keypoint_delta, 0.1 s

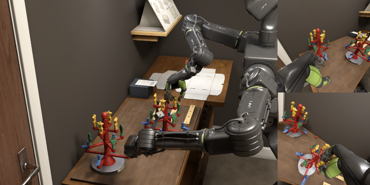R 139 695 1456, -2 100 1, -93 -2 37, 19, tips 14 29 124, 22 62 125, 5 62 124, -10 42 57, -22 42 53. L 1 761 1153, 35 79 50, 82 0 -57, 23, tips 15 -20 125, 15 -73 125, 7 -43 74, -10 -41 66, -22 -39 60. Base. Camera 926, -1 42 91, 100 3 0

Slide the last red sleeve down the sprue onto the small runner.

R500491499504501499496501503t501500500i500502501m500502500r500499505l501498504 L500500500504500497497500502t500500500i501501500m500499500r500500500l501500499 B500500500
